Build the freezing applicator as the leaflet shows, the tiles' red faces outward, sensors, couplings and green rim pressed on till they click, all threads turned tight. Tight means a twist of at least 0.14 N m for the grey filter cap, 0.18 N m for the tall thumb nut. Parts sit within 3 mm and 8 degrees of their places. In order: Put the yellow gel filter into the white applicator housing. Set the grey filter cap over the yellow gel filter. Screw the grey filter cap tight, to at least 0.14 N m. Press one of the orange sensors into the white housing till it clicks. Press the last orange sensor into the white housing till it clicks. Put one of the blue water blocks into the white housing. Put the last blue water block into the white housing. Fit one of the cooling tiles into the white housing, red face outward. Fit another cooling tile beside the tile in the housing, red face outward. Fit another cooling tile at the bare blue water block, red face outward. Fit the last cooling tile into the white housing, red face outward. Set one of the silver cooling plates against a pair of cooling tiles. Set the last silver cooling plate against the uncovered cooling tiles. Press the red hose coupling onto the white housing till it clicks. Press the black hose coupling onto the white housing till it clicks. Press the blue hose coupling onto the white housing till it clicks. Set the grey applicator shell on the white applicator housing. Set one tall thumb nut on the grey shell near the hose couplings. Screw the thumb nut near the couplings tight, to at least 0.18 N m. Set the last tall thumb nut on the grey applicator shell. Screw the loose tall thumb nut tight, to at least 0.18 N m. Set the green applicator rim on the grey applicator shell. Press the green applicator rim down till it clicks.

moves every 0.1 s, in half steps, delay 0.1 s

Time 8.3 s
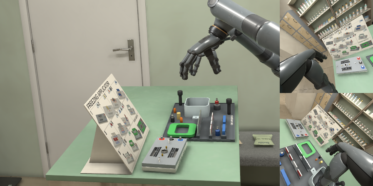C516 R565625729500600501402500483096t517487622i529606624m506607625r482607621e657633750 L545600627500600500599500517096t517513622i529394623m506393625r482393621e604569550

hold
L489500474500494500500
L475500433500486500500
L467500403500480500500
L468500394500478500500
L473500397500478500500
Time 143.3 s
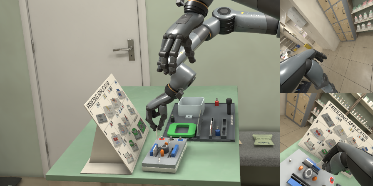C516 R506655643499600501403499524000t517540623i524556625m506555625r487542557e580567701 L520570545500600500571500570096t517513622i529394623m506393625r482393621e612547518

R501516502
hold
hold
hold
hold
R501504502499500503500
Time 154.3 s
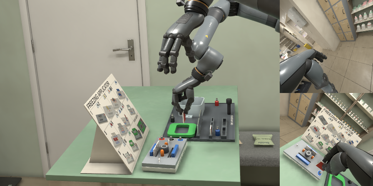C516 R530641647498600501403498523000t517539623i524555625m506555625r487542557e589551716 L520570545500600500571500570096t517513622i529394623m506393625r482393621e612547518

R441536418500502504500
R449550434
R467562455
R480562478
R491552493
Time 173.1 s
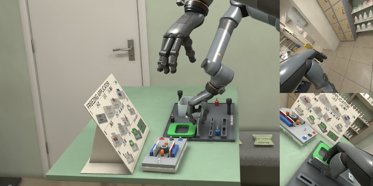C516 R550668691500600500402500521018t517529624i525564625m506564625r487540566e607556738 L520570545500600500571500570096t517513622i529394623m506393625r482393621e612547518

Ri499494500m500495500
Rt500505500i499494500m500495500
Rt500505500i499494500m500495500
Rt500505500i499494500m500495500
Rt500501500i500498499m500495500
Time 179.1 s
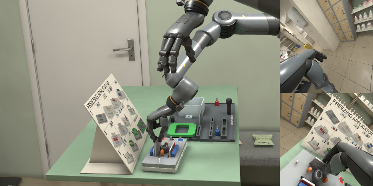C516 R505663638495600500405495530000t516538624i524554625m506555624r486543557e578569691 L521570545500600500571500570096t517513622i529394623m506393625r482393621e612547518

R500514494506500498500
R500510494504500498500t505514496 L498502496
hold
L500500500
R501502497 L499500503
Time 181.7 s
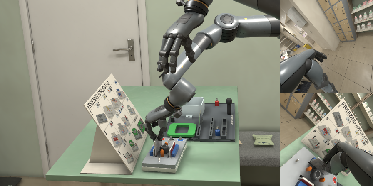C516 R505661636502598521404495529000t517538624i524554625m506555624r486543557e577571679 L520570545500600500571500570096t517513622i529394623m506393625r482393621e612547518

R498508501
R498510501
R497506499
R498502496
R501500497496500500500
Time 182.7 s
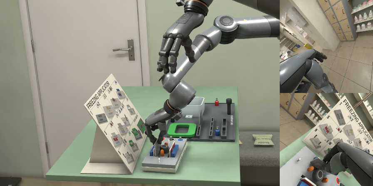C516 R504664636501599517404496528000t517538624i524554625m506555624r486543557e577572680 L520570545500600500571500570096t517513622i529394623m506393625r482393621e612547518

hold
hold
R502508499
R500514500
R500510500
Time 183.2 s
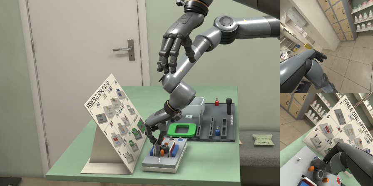C516 R505665636501599517404496528000t517538624i524554625m506555624r486543557e577573680 L520570545500600500571500570096t517513622i529394623m506393625r482393621e612547518

hold
hold
R501502502t502512496i499493498m500496498
Rt501505498i500497499m500498499
Rt500499500i500501500m500501500
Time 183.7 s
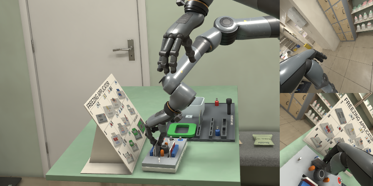C516 R505666636501599517404496528000t517538624i524554625m506555624r486543557e577573680 L520570545500600500571500570096t517513622i529394623m506393625r482393621e612547518

Rt500499500
R500500500t500499500i500502500m500502500
Rt500498500i500503500m500503500
Rt500496500i501506500m500505500
Rt500493500i501511500m500507500r500499504
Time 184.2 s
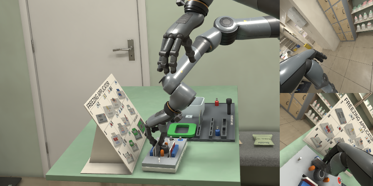C516 R505666636501599517404496528006t517534624i524557625m506558625r486543557e577573680 L520570545500600500571500570096t517513622i529394623m506393625r482393621e612547518

Rt500495499i501509499r500499505
Ri500504500r500499505
Rr500499505
Ri500499500r500499505
hold
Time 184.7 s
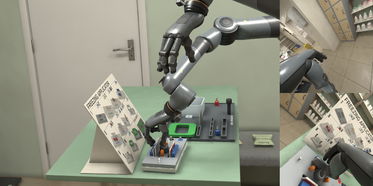C516 R504666636501599517404496528019t516529623i525565625m506564625r487541564e577573680 L520570545500600500571500570096t517513622i529394623m506393625r482393621e612547518

Rt500500501i500499500
R500498500
R500488500
R501474502
R511466517498500501500
R524468538
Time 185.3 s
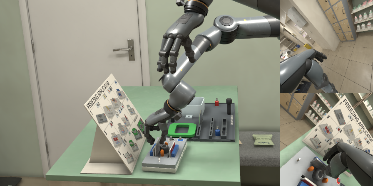C516 R504663636501599517404496528019t516529624i525564625m506564625r487541566e577572681 L520570545500600500571500570096t517513622i529394623m506393625r482393621e612547518

R539478564496498500500
R551486583495498498500
R559494592495498498500
R560498594496496500500e534456588
R561500596496496500500e541458585
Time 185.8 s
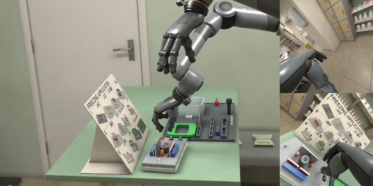C516 R515658653500599513404497527019t516529624i525564625m506564625r487541566e581560700 L520570545500600500571500570096t517513622i529394623m506393625r482393621e612547518

R560498594495498498500
R560500594495498498500
R561502596495496498500
R561500596495496498500
R560500594494498500500
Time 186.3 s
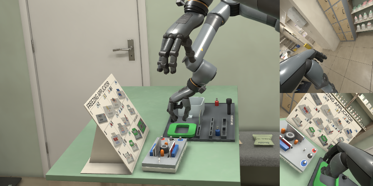C516 R532658679500600508403498524019t516529624i525564625m506564625r487541566e594551724 L520570545500600500571500570096t517513622i529394623m506393625r482393621e612547518

R559502592494498500500e591504584
R559504592496496500500e603518583
R559506592496498500500e613524575
R556512589496498500500e608522557
R548524575496498500500e584520537
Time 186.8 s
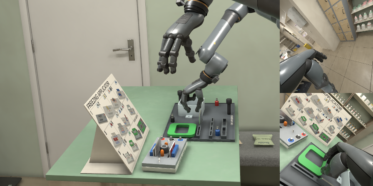C516 R548659703499600502402499521019t516529624i525564625m506564625r487541566e620553746 L520570545500600500571500570096t517513622i529394623m506393625r482393621e612547518

R535534555497498499500e552516522
R519538531e514512507
R505536511
R498526501
R499512498
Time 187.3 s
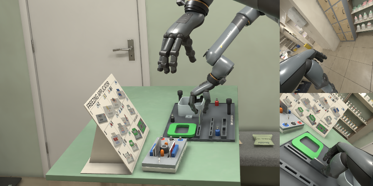C516 R556667716500600500402500520019t516529624i525564625m506564625r487541566e631558751 L521570545500600500571500570096t517513622i529394623m506393625r482393621e612547518

hold
hold
hold
R500500500
hold
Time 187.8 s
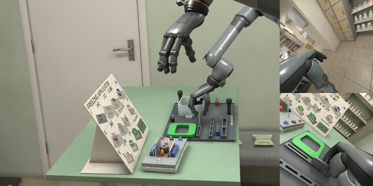C516 R556668716500600500402500520019t516529624i525564625m506564625r487541566e629558750 L521570545500600500571500570096t517513622i529394623m506393625r482393621e612547518

hold
Rt500506500i500495500m500496500
Rt500507500m500495500
Rt500507500i499494500m500495500
Rt500507500i499494500m500495500
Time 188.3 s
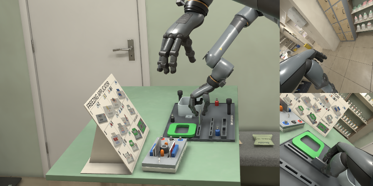C516 R556668716500600500402500520011t516533624i525561625m506561625r487541566e629558751 L520570545500600500571500570096t517513622i529394623m506393625r482393621e612547518

Rt500506500i499494500m500495500
Rt500506500i499494500m500495500
Rt501504498i500497499m500499499
Rt501510497i500495498m500497498r500500499
Rt502515495i499493497m500495497r500500497
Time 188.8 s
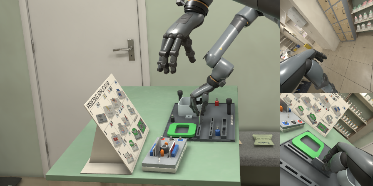C516 R556668716500600500402500520002t516538625i524556626m506556625r487541566e629558751 L520570545500600500571500570096t517513622i529394623m506393625r482393621e612547518

Rt502516494i499492497m500494497
Rr500500497
Rr500500497
hold
Rr500500497
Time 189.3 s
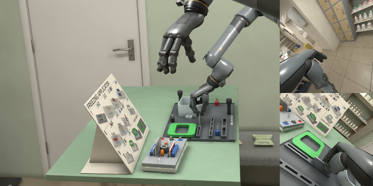C516 R556668716500600500402500520000t516539624i524556625m506556624r487541562e629558751 L520570545500600500571500570096t517513622i529394623m506393625r482393621e612547518

hold
R500496500r500501497
R500486500
R500478500
R502474499i499491496r500501498
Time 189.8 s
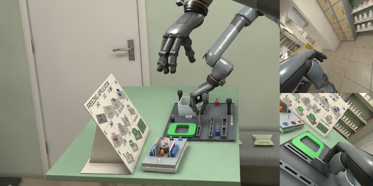C516 R555667716500600500402500520000t516539624i524556625m506556624r487542558e630558751 L520570545500600500571500570096t517513622i529394623m506393625r482393621e612547518

R500468496
R495452487
R486442471
R472444442
R461456421500502500500
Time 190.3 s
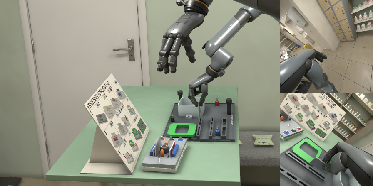C516 R554655712499600500402499520000t516539624i524556625m506556624r486542556e636556751 L521570545500600500571500570096t517513622i529394623m506393625r482393621e612547518

R454472409e413482467
R452486405
R454494404
R455498406501502502500
R455498406
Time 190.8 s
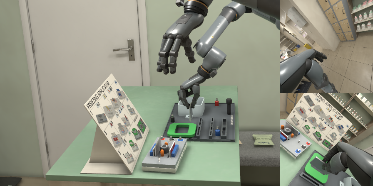C516 R541650687500600501402500521000t516539624i524556625m506556624r486542556e614552742 L520570545500600500571500570096t517513622i529394623m506393625r482393621e612547518

R457500405
R456500403498502501500e427506428
R454500404
R453498407
R456500408501502502500
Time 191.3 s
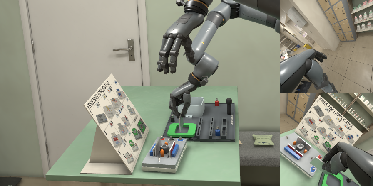C516 R529650661499600500403499523000t516539624i524556625m506556624r486542556e593555723 L520570545500600500571500570096t517513622i529394623m506393625r482393621e612547518

R458500409
R461502415
R465506426
R471508440
R482514462
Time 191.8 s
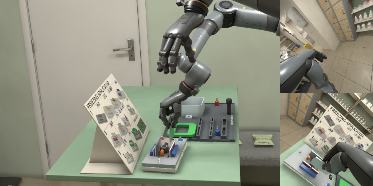C516 R518651639499600501403499524000t516539624i524556625m506556624r486542556e581561703 L520570545500600500571500570096t517513622i529394623m506393625r482393621e612547518

R491516478499502503500
R496510491
R498502501
R501500502
hold
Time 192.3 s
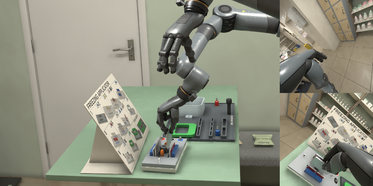C516 R516654634498600501403498525000t516539624i524556625m506556624r486542556e579564697 L520570545500600500571500570096t517513622i529394623m506393625r482393621e612547518

hold
R500502500503504501500
R502506499504508500500
R502514499506506500500
R499524498508504499500
R501530497508502499500
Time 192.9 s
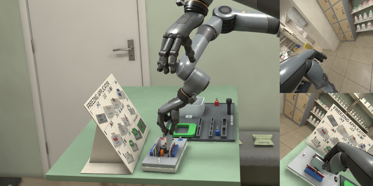C516 R516655634498600504404497528000t516539624i524556625m506556624r486542556e579565695 L520570545500600500571500570096t517513622i529394623m506393625r482393621e612547518

R504528498508502499500
R502522499
R499514498
R498506496
R498502496
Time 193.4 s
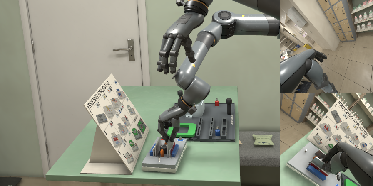C516 R516662634499600509404496529000t516539624i524556625m506556624r486542556e578569690 L520570545500600500571500570096t517513622i529394623m506393625r482393621e612547518

R500502500496498502500
R503502503492498501500
R504504505492500501500
R502504506493502503500
R502504504496500502500
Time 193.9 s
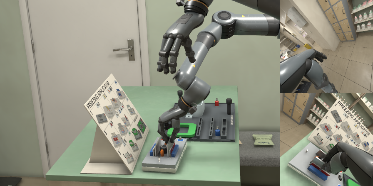C516 R517663634498600505404497529000t516539624i524556625m506556624r486542556e578569692 L520570545500600500571500570096t517513622i529394623m506393625r482393621e612547518

hold
hold
hold
R500506500t503514495
R501512502
